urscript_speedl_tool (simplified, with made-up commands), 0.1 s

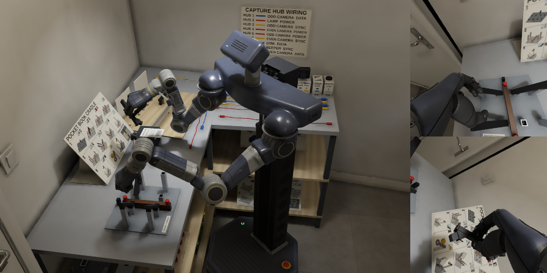R -386 962 1490, -50 85 19, -72 -27 -64, 6, tips 15 35 125, 23 56 126, 6 57 125, -10 43 56, -22 42 51. L -335 1031 1098, 16 93 32, 96 -23 18, 38, tips 15 -20 124, 24 -73 125, 6 -73 125, -10 -40 66, -22 -39 59. Base. Camera 1260, -3 60 80, 100 5 0

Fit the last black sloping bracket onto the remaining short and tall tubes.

right: speedl(in_tool([0.103, 0.146, -0.026, -0.32, -0.17, -0.63]), a=5)
right: rq_move(255)
right: set_thumb([0.000, 0.000, 0.000])
right: set_index([0.000, 0.000, 0.000])
right: set_middle([0.000, 0.000, 0.000])
right: set_ring([0.000, 0.000, 0.000])
right: set_little([0.000, 0.000, 0.000])
left: speedl(in_tool([0.027, -0.019, -0.020, -0.25, 0.57, -0.17]), a=5)
left: rq_move(155)
left: set_thumb([0.000, 0.000, 0.000])
left: set_index([0.000, 0.000, 0.000])
left: set_middle([0.000, 0.000, 0.000])
left: set_ring([0.000, 0.000, 0.000])
left: set_little([0.000, 0.000, 0.000])
set_base([0.000, 0.000, 0.00])
